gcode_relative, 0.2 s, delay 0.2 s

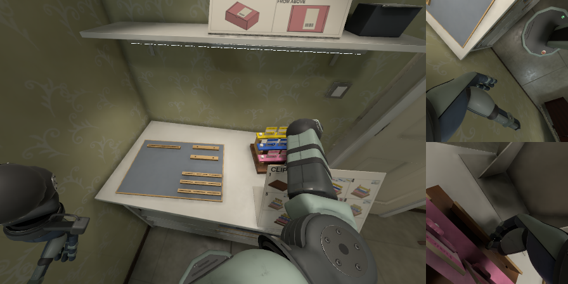R 333 -583 62, 24 -6 -97, -88 41 -24, 0, tips 12 27 106, 18 39 100, 5 39 99, -8 34 55. L 265 248 337, -71 44 -55, -62 0 79, 81, tips 13 10 103, 18 -89 104, 3 -90 105, -11 -90 102. Base. Head -26 47. Camera 126 -37 719, 61 -29 -73, -43 -90 0

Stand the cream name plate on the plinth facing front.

T1 G91 G1 X0.0 Y0.3 Z-1.1 A0.0 B0.0 C0.0 S0.6
